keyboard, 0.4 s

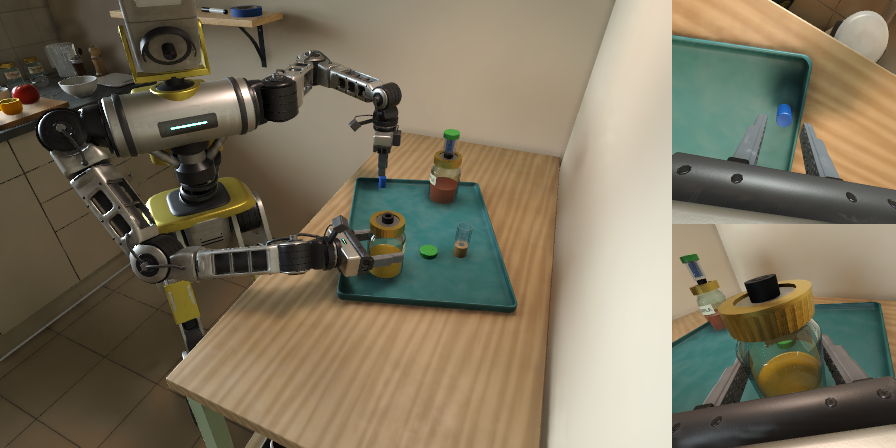R 101 546 690, 92 17 37, 37 0 -93, 78. L 126 548 1057, 0 100 0, 22 0 98, 40. Base. Camera 616, -1 58 82, 100 2 0

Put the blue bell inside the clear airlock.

R> x10 L> f18
